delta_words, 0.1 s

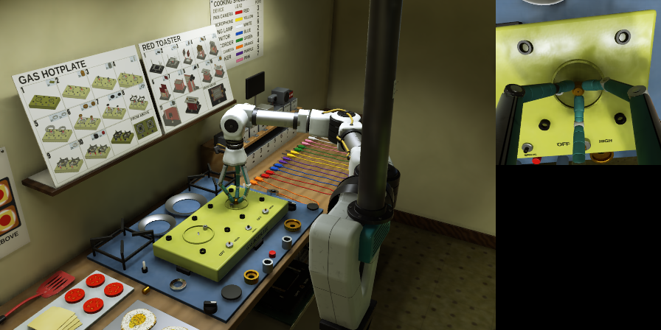R -50 823 1401, 0 100 0, 92 0 39, 13, tips 0 -13 199, 11 6 199, -12 8 200. Base. Camera 914, 0 44 90, 100 1 0

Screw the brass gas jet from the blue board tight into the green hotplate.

R left 1 near 1 cw 39 close 13t500505498i491495497m507491497
